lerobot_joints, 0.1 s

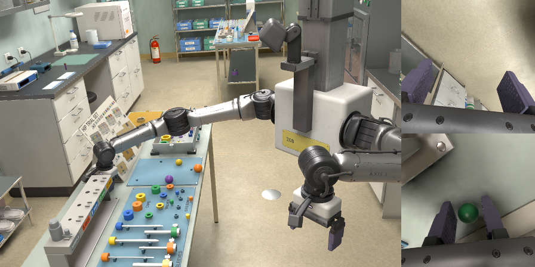R joints 78 47 -86 37 80 -75 -33, 636 -600 12, 7 -16 -98, 42 -89 18, 38. L joints 116 57 -104 95 105 -97 37, 525 358 264, 0 0 -100, 0 -100 0, 94. Torso joints 291. Base. Camera 1147 779 864, -55 -73 -42, -77 63 -8
{"right_j1.pos": 77.9, "right_j2.pos": 47.1, "right_j3.pos": -86.3, "right_j4.pos": 37.5, "right_j5.pos": 80.4, "right_j6.pos": -74.6, "right_j7.pos": -33.2, "right_grip.pos": 41, "left_j1.pos": 116.5, "left_j2.pos": 56.6, "left_j3.pos": -104.4, "left_j4.pos": 95.0, "left_j5.pos": 105.0, "left_j6.pos": -96.7, "left_j7.pos": 37.4, "left_grip.pos": 100, "t1.pos": 291.4, "forward.pos": 0.0, "left.pos": 0.0, "turn_left.pos": 0.0}

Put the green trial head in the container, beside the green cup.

{"right_j1.pos": 77.9, "right_j2.pos": 47.1, "right_j3.pos": -86.3, "right_j4.pos": 37.5, "right_j5.pos": 80.4, "right_j6.pos": -74.6, "right_j7.pos": -33.2, "right_grip.pos": 17, "left_j1.pos": 116.5, "left_j2.pos": 56.6, "left_j3.pos": -104.4, "left_j4.pos": 94.9, "left_j5.pos": 105.0, "left_j6.pos": -96.7, "left_j7.pos": 37.4, "left_grip.pos": 100, "t1.pos": 291.4, "forward.pos": 0.0, "left.pos": 0.0, "turn_left.pos": 0.0}
